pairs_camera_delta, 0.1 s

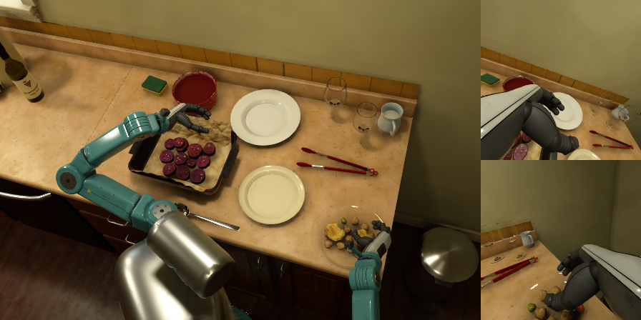R 380 212 1380, -20 -27 94, 93 -36 10, 50, tips 15 16 124, 21 81 125, 4 81 125. L -109 -118 1421, 90 32 30, -1 71 -70, 57, tips 15 -11 124, 21 -82 126, 4 -83 125. Camera 1421, -12 -52 -84

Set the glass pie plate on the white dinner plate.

R: position x=-1 y=+0 z=+0 rotation rx=+0.4 ry=-0.3 rz=+0.1 grip=-9 thumb thumb_x=+0 thumb_y=+3 thumb_z=+0 index index_x=+0 index_y=-5 index_z=+0 middle middle_x=+0 middle_y=-5 middle_z=+0 | L: position x=+0 y=+0 z=+0 grip=-8 thumb thumb_x=+0 thumb_y=-1 thumb_z=+0 index index_x=+0 index_y=+3 index_z=+0 middle middle_x=+0 middle_y=+4 middle_z=+0
